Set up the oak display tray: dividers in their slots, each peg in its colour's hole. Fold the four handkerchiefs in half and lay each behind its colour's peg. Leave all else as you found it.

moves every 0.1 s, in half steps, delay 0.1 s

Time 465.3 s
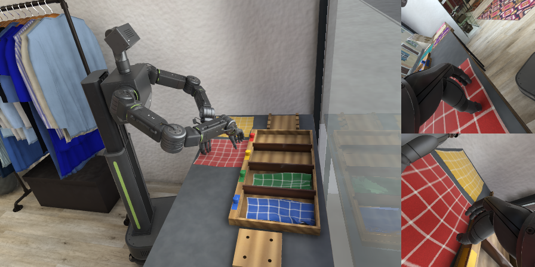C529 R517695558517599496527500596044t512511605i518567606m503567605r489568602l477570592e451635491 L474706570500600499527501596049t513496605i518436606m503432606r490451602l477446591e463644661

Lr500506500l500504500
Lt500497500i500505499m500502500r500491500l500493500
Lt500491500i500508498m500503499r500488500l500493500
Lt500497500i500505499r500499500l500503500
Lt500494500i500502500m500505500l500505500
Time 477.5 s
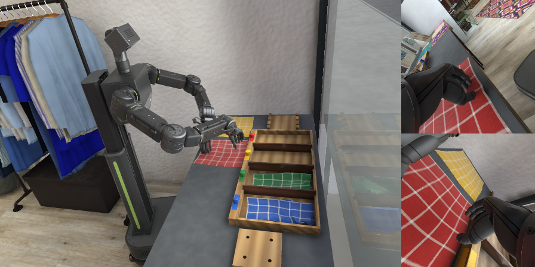C529 R517695558517599496527500596044t512511605i518567606m503567605r489568602l477570592e451635491 L475706571500600502527498596016t513470603i518440605m504443605r489446602l476445592e464642661

Lt499504501i500505500r500501500
Lt499504501i500504500
L498500503r500501500
L498494503498500499500
L496490505496500499500t500503501i500503500m500499501r500498500l500498500
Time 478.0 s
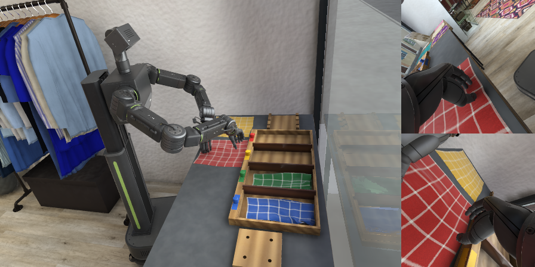C529 R517695558517599496527500596044t512511605i518567606m503567605r489568602l477570592e451635491 L475705571500600502527498596020t513474604i518440606m504443604r489448602l476446592e464642661

L496486509494500501500t500508501i500497500m500494501r500491500l500492500
Lt500513501i500490500m500490501r500486500l501488500
L495492506t500512500i500490500m500491500r500488500l500488500
Lr500492500l500491499
hold
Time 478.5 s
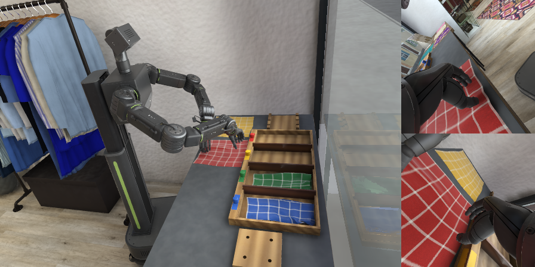C529 R517695559517599495527500596044t512511605i518567606m503567605r489568602l477570592e451635491 L474704572500600499527501596041t512487605i518434606m503433606r489434602l477433592e464642663

Lt500497500i500502500m500501500r500502500l501500500
L499500502t500495500m500501500r500504500l500504500
Lt501490499i500504499m500502499l500504500
Lt500499500m500503500
L497500500t500496500i500504500m500502500
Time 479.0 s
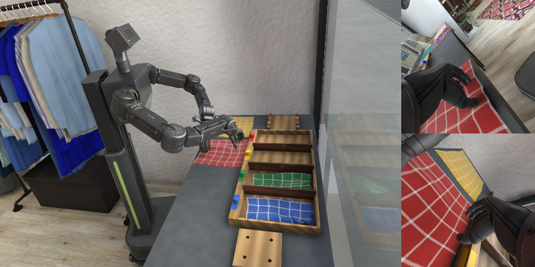C529 R517695559517599495527500596044t512511605i518567606m503567605r489568602l477570592e451635491 L474704572500600499527501596034t513482604i518436605m504434605r489436602l477434592e464642663

L497502500t500503500i500501500m500502500
Lt500502500m500501500
Li500499500
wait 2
L499504502
L499506502
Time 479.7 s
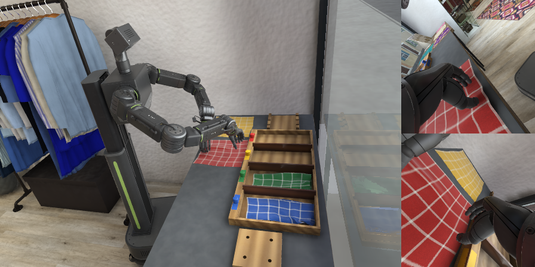C529 R517695559517599495527500596044t512511605i518567606m503567605r489568602l477570592e451635491 L474704572500600499527501596035t513484604i518437605m504437605r489436602l477435592e464642663

L497508500
L497508500
L497508500
hold
L499504502
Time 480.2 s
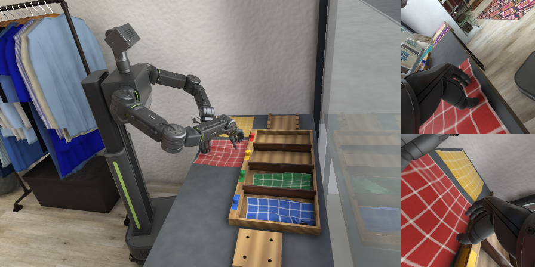C529 R517695559517599495527500596044t512511605i518567606m503567605r489568602l477570592e451635491 L474706572500600499527501596035t513484604i518437605m504437605r489436602l477435592e463643663

hold
hold
Lt500501500i500499500
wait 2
Lt500496500i500504500m500505500r500506500l500506500
hold
Li500504500m500505500r500506500l500505500
Lt500495500i500505500m500505500r500506500l500505500
Li500505500m500505500r500506500l500505500
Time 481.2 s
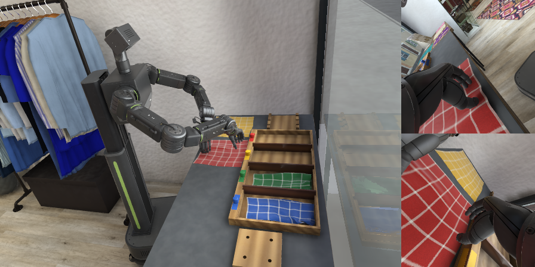C529 R517695559517599495527500596044t512511605i518567606m503567605r489568602l477570592e451635491 L474706572500600499527501596031t513484604i518439605m504442605r489443602l477441592e463643663

Lt500495500i500506500m500505500r500506500l500505500
Lt500494500i500507500m500505500r500506500l500505500
L498506503t500493500i500502499m500505500r500506500l501505500
Lt500493500m500505500r500506500l501505500
L498506503500500500500t500493499m500505500r500506500l500505500
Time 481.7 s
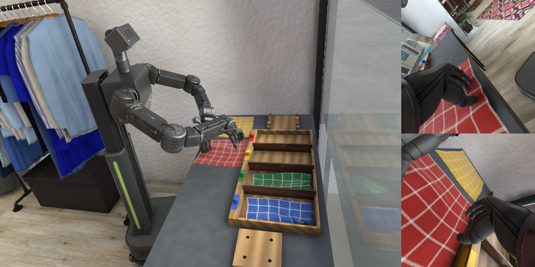C529 R517695559517599495527500596044t512511605i518567606m503567605r489568602l477570592e451635491 L474705572500600499527501596022t513480605i518441606m504450605r489453603l477449592e463643663

L499506502t500492499m500505500r500506499l500505500
Lt500497499i500499500m500505500r500506499l500505500
Lm500505500r500505500l500505500
Lm500505500l500505500
Lm500506500l500504500
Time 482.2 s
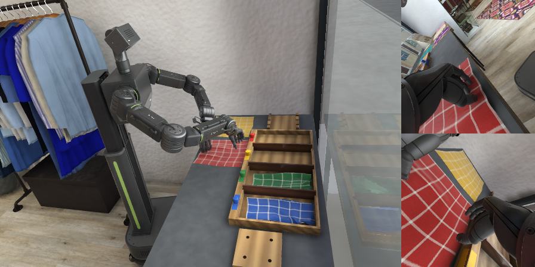C529 R517695559517599495527500596044t512511605i518567606m503567605r489568602l477570592e451635491 L474706572500600499527501596017t513478605i518441605m504457606r489461602l476457592e463643663

Lt500494499i500501500m500501499r500493500l500497500
Lt501490498i500504499m500501498l501494500
Lt501488497i500506499m500502498r500495500l500495500
Ll500498500
hold
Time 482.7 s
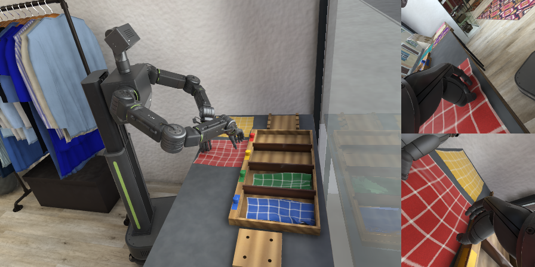C529 R517695559517599495527500596044t512511605i518567606m503567605r489568602l477570592e451635491 L474706572500600499527501596005t513470603i518445604m503461604r489456602l477454592e463643663

Li500503500m500501500l500501500
Lr500501500
Lt500498500m500502500
Ll500501500
Lt500498500i500502500
L499498502t499501500m500498500r500498500l500498500
L499492502t499505502m500492501r500494500l500495500
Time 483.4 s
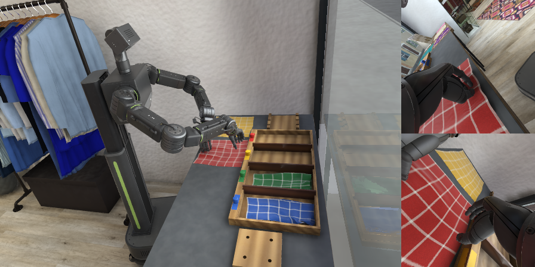C529 R517695558517599495527500596044t512511605i518567606m503567605r489568602l477570592e451635491 L474706571500600499527501596000t514465602i518447605m503461604r489456602l476455592e463643663

L498488503t499513502i500496500m500485501r500488500l500488500
L498484503t499518502i500489501m500480501r501486500l500485500
L498488503497500500500t500520501i500484501m500480500r501484500l500481500
Lt500518500i500484500m500481500r500483500l500482500
Li500490500m500487500r500487500l501488500
